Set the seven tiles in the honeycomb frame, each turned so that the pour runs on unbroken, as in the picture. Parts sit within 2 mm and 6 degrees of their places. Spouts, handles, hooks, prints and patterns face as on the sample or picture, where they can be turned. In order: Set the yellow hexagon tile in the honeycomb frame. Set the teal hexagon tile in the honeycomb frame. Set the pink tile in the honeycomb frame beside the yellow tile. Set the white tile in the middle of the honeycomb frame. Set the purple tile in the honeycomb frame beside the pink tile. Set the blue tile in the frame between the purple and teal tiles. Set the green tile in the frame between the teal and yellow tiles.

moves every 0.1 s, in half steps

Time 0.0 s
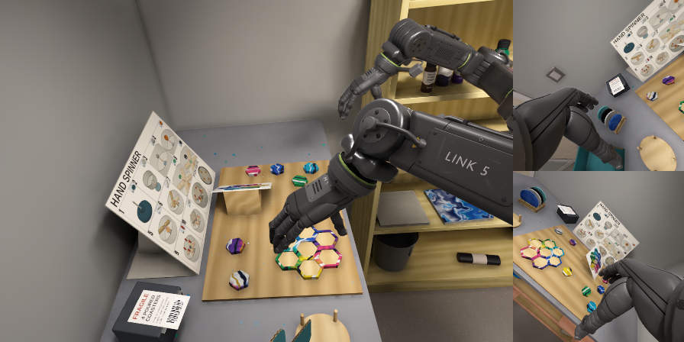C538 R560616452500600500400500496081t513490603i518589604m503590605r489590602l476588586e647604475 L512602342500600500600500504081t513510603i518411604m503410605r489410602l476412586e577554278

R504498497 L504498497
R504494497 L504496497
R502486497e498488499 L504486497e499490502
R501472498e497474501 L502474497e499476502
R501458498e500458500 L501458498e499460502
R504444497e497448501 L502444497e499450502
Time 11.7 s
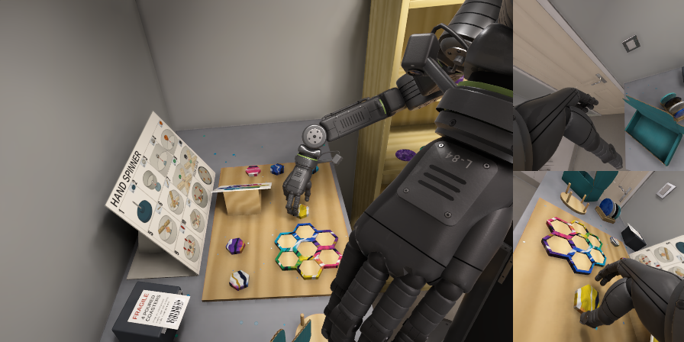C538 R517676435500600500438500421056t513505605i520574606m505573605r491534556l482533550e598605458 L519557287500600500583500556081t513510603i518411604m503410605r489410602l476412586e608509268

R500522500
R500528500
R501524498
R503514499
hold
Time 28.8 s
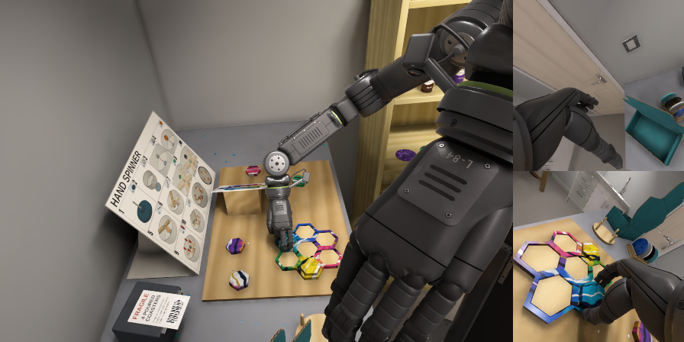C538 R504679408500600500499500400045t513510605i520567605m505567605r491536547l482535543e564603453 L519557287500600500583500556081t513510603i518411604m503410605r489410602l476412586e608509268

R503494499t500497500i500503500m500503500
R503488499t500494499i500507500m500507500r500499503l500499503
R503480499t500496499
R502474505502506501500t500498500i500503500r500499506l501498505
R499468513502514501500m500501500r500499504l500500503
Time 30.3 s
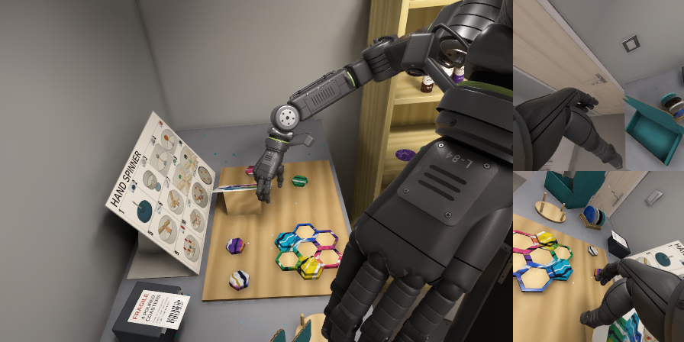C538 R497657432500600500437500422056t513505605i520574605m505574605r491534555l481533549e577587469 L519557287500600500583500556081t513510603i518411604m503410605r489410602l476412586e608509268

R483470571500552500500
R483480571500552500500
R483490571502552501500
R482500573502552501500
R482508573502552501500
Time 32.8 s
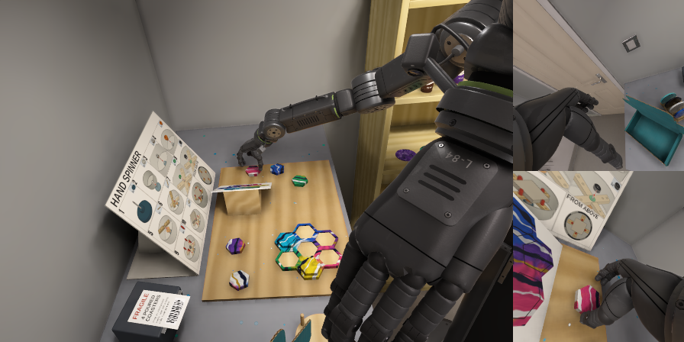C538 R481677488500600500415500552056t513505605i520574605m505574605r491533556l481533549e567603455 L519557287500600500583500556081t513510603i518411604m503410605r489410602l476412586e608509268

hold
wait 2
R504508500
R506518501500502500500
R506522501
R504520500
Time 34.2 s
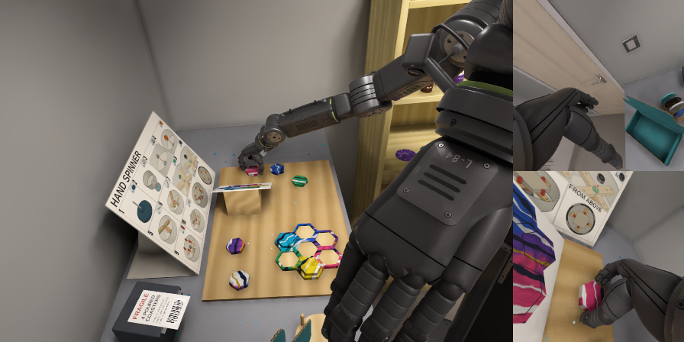C538 R482681488500600500415500553056t513505605i520573605m505574605r491533556l481533549e565604452 L519557287500600500583500556081t513510603i518411604m503410605r489410602l476412586e608509268

hold
Rt500504500i500494500m500495500
Rt500504500i500496500m500495500
Rt500504500m500496500
Rt500504500
Rt500503500
Rt500509499i499496500m500496499r500501498l500500498
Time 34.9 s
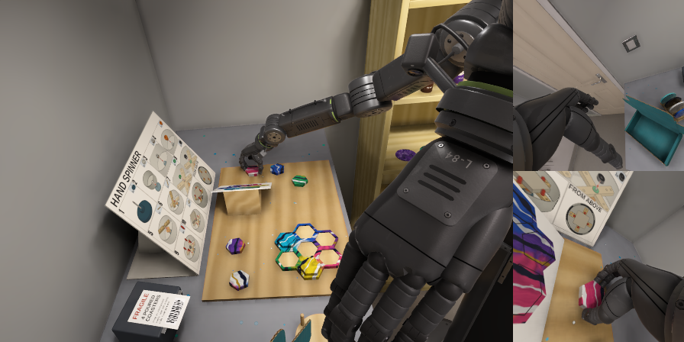C538 R482681488500600500415500553044t513510605i520566605m505567606r491533556l482533550e565604452 L519557287500600500583500556081t513510603i518411604m503410605r489410602l476412586e608509268

Rt501514498i499493499m500494498r500500497
Rt501515498i499492499m500493498l501500498
R503492499t501516498i499490499m500491498r500500498l501501498
R503482499r500500498
R503470499t501515498i500491499m500492499r500500498l500500498
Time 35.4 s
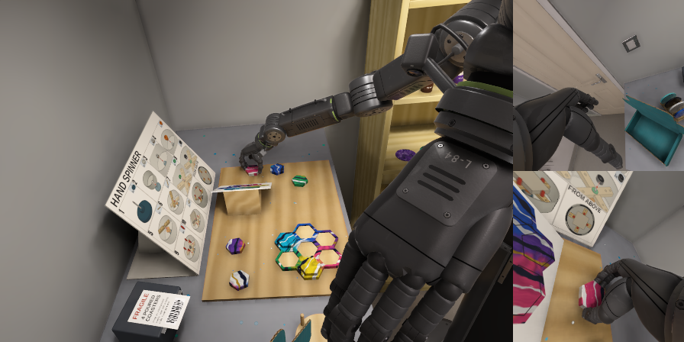C538 R482681489500600500415500553041t513511605i520565605m505565605r491534552l483533547e565604453 L519557287500600500583500556081t513510603i518411604m503410605r489410602l476412586e608509268

R503460499t501514498i500493499m500494499r500500498l500500498
R506452494t500513498r500500498
R510446485t500511499i499494500m499495499r500500498l500501498
R519442465t500510499i499495499r500501498
R530440441t501509499m500496499r500501498l500501498e564496524
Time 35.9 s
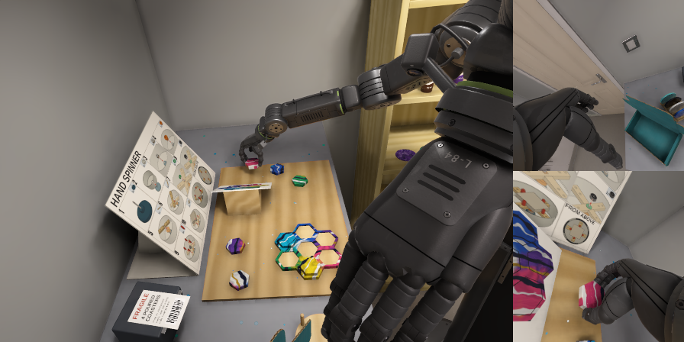C538 R483670486500600501415500553042t513511605i520565605m505565605r492534549l482534544e571602457 L519557287500600500583500556081t513510603i518411604m503410605r489410602l476412586e608509268

R541440418i500496499
R552440398r500501499l500501499
R560442384t501511499i500495500m500495499
R563444379497498501500t501513499i499494500r500501499
R564450377i499493499r500501499
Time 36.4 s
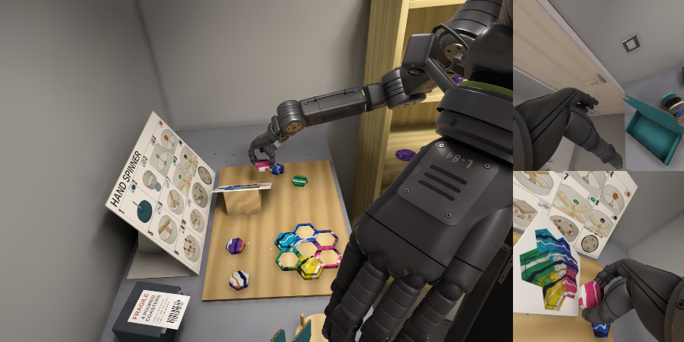C538 R493659465500600501415499553042t513511605i520565606m506565605r492535548l482535543e587604459 L519557287500600500583500556081t513510603i518411604m503410605r489410602l476412586e608509268

R563456375e554518484
R563468375t500511499i500494499e546520480
R563480375t500510499e538524473
R563494375e533530466
R563506375t501510499i499495500e530534459
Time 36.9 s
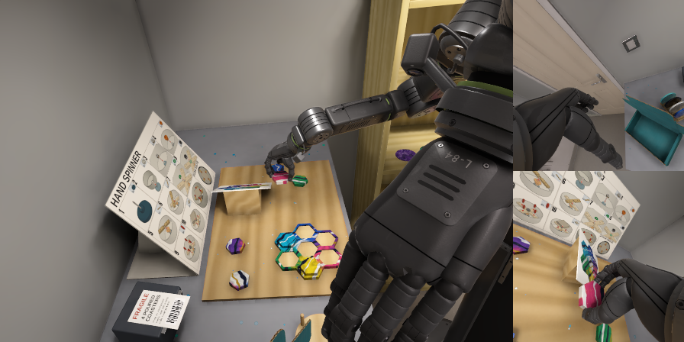C538 R505654441499600500415499553042t513511605i520565605m506565605r492536547l482535543e597608455 L519557287500600500583500556081t513510603i518411604m503410605r489410602l476412586e608509268

R561518374e528536454
R561526374e526538446
R561534374i500495499m499496499e526538441
R561540374t501509499e529542431
R561544374e534544418
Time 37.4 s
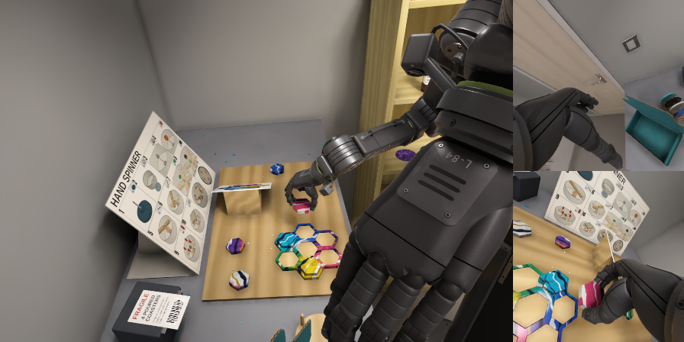C538 R518660416499600500415499553042t513511605i520565605m505565605r492536547l482535543e603616444 L519557287500600500583500556081t513510603i518411604m503410605r489410602l476412586e607509268

R562546376m500496499
R558548383t500511499m500495499
R551548396500498500500t500512498i499494499
R540546419t500513498
R529544443
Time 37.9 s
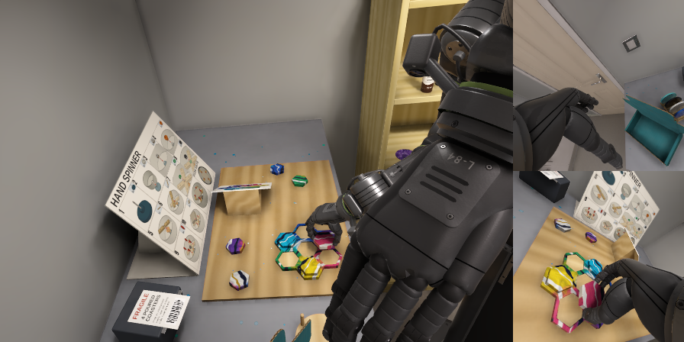C538 R527669397500600501415499552042t513511604i520565605m505565605r492536547l482535543e610622429 L519557287500600500583500556081t513510603i518411604m503410605r489410602l476412586e607509268

R519540465t501512499
R511536483
R506526494
hold
hold
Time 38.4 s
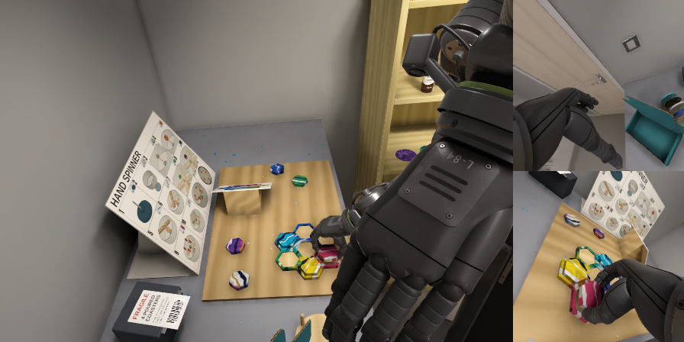C538 R529676392500600500415500552042t513511605i520565605m505565605r492536547l482535543e611623425 L519557287500600500583500556081t513510603i518411604m503410605r489410602l476412586e608509268

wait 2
R503502504
R504506505500498500500
R504512505t500511499
R503514502
R503516502
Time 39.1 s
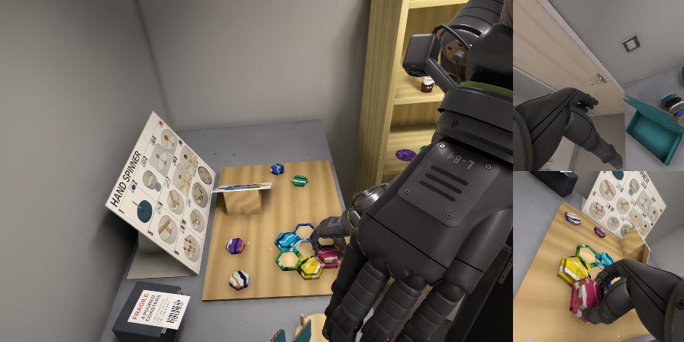C538 R530678393500600500414500551042t513511605i520565605m505565605r492536547l482535543e611623426 L519557287500600500583500556081t513510603i518411604m503410605r489410602l476412586e608509268

R502514501
hold
hold
Rt500513498
hold
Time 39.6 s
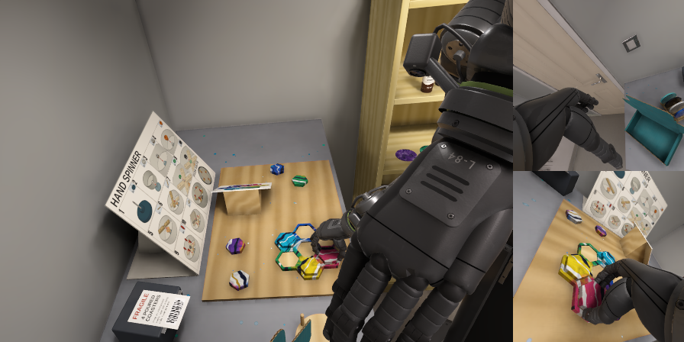C538 R530679393499600500414499551042t513511605i520565605m505565605r492536547l482535543e611623425 L519557287500600500583500556081t513510603i518411604m503410605r489410602l476412586e607509268

hold
Rt500506500i500497500m500497500
Rt501500500i500499500m500499500e494498506
Rt500499500i500501500m500501500
R503500502t500499500i500502500m500502500
R504498500t500499500i500503500m500503500
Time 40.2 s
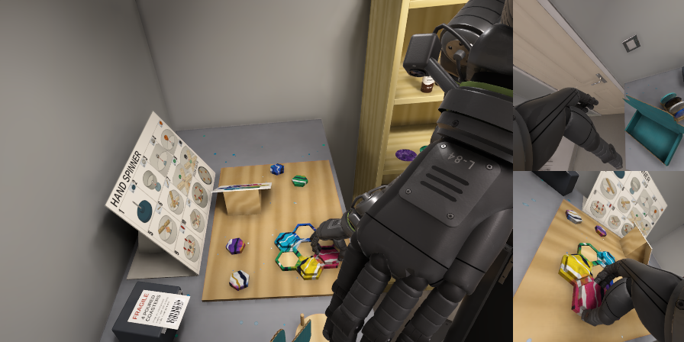C538 R529679393499600500414499551044t513509605i520565605m505565605r492536547l482535543e611623426 L519557287500600500583500556081t513510603i518411604m503410605r489410602l476412586e607509268

R503496499t500498500i500504500m500504500
R503488499t500495500i500508500m500508500r500500502l500499502
R500482500t500497500i500506500m500506500r500499503
R494476499500504500500r500498506l501498505
R480474496500508500500l500500503
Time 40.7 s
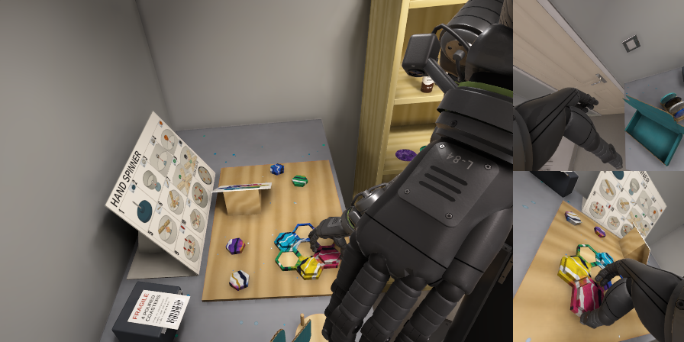C538 R529677393500600500414500551056t512505605i520574605m505574605r492535550l482534545e611623426 L519557287500600500583500556081t513510603i518411604m503410605r489410602l476412586e607509268

R457474490500518500500r500500503l500500503
R431472484500528500500r500500502l500500501e460534407
R408476481500534500500r500500502l500500501e450536360
R395480476500536500500l500500501e436530332
R388488474500536500500e414516338
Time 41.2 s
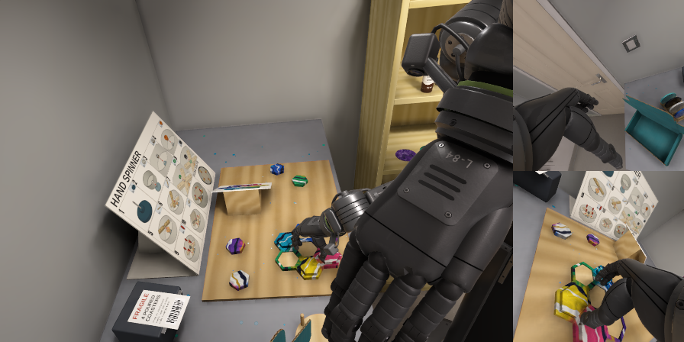C538 R518673391500600500423500564056t512505605i520574605m505574605r492534554l482534548e602629408 L519557287500600500583500556081t513510603i518411604m503410605r489410602l476412586e607509268

R385492473500536500500r500500501l501499502e395502355
R383496472500536500500l501499501e380488378
R382500473500536500500e370476400
R380502472500536500500e361464420
R382504473502536501500e357454441
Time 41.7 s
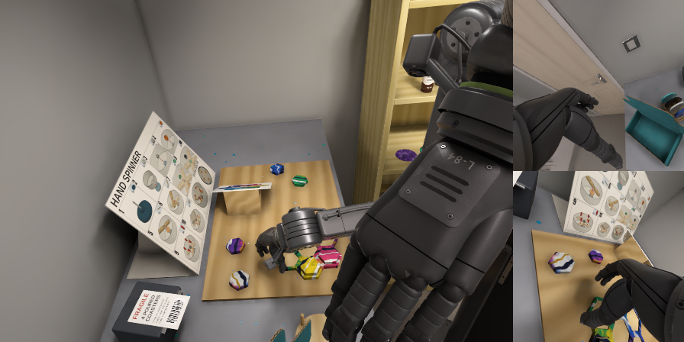C538 R492672384501600500443501582056t512505605i520574605m505574605r492534556l482533550e580627383 L519557287500600500583500556081t513510603i518411604m503410605r489410602l476412586e608509268

R394506477501534503500e363448458
R409508482501532503500e378446473
R434512486499524502500e402452487
R457512490499518502500e428464499
R479516497e454476500
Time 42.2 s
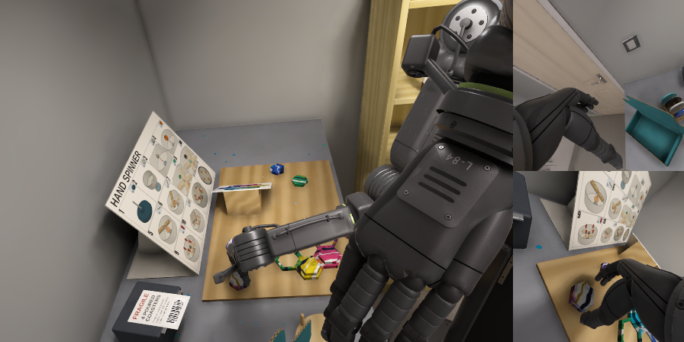C538 R474675380501600500461500592056t512505605i520574605m505574605r492534556l482533550e557617378 L519557287500600500583500556081t513510603i518411604m503410605r489410602l476412586e608509268

R493516501e476486498
hold
R503506499
hold
hold
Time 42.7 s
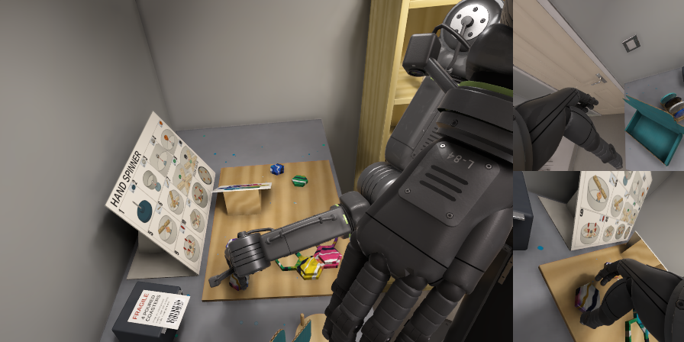C538 R473677380500600500463500593056t512505605i520574605m505574605r492534556l482533550e555616377 L519557287500600500583500556081t513510603i518411604m503410605r489410602l476412586e608509268

hold
R503508504
R503516506
R503520506
R503518504
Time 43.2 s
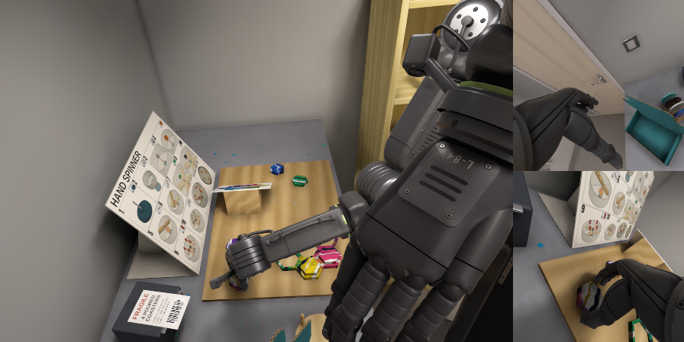C538 R473680381500600500463501593056t512505605i520574605m505574605r492534556l482533550e554616378 L519557287500600500583500556081t513510603i518411604m503410605r489410602l476412586e608509268

hold
R502504501
hold
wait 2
Rt500505500i500495500m500495500
hold
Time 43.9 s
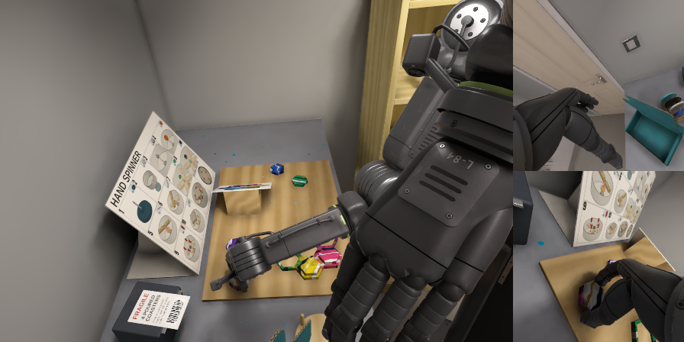C538 R473681381500600500463500593052t513507605i520571605m505572605r492534556l482533550e553616378 L519557287500600500583500556081t513510603i518411604m503410605r489410602l476412586e608509268

Ri500495500m500495500
Rt500504500i500495500m500495500
Rt500504500
Rt500501500i500499500m501500500
Rt500506500i500498500m500498500r500500499
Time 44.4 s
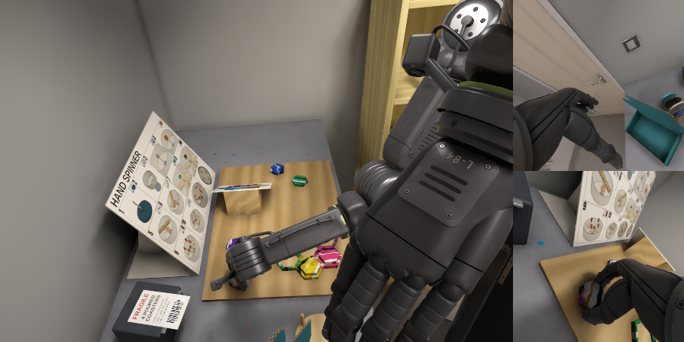C538 R473681381500600500463500593044t513510605i520567605m505567605r492534556l482533550e553616378 L519557287500600500583500556081t513510603i518411604m503410605r489410602l476412586e608509268

Rt501512499i500495500m500495499r500500497l500500498
Rt501515498i499493500m500493499
Ri499493499l501500498
R503494499t501516497i499491498m500491498r500500498l501500498
R503484499t501515497r500500498
